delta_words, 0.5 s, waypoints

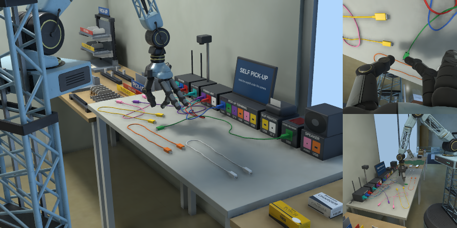R -78 602 1864, -3 100 -6, 84 -1 -54, 25, tips 0 -26 176, 30 117 164, 0 23 178, -30 117 164. Base. Camera 705, -1 33 94, 100 4 0

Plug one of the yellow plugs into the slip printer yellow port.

R left 7 up 19 away 57 ccw 51 open 1t500500500i500508493m500500500r500508493
